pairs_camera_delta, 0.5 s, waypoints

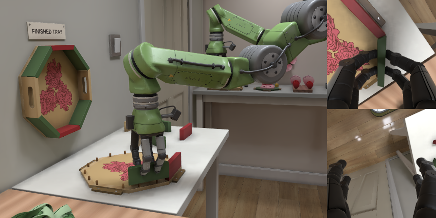R 229 -145 1444, 2 98 20, -65 16 -75, 126, tips 18 -74 147, 18 74 147, -18 74 147, -18 -74 147. L -37 142 807, 3 98 21, 42 18 -89, 7, tips 18 11 146, 18 -12 146, -18 -12 145, -18 11 145. Base. Camera 351, -2 -98 -20

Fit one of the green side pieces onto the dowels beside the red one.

R: position x=+1 y=+0 z=+1 rotation rx=-0.1 ry=+0.0 rz=+0.0 | L: position x=+1 y=+21 z=+5 rotation rx=+0.0 ry=+0.0 rz=+0.0 grip=-7 thumb thumb_x=+0 thumb_y=-33 thumb_z=-22 index index_x=+0 index_y=+46 index_z=-36 middle middle_x=+0 middle_y=+44 middle_z=-33 ring ring_x=+0 ring_y=-43 ring_z=-33 | base forward=+0 left=+0 turn_left=+0.0
